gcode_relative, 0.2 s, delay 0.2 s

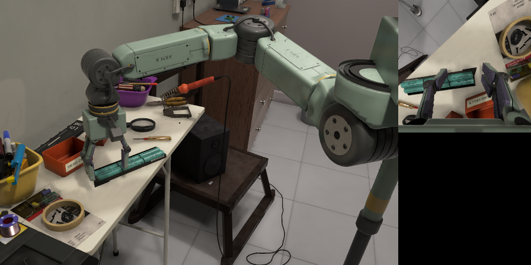R 738 -70 56, 0 1 -100, 73 68 0, 73. Camera 407 605 586, 15 -85 -50, -98 -20 6

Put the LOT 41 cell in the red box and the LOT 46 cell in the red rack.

G91 G1 X0.4 Y0.5 Z-6.1 A0.0 B0.0 C-9.0 S73.2
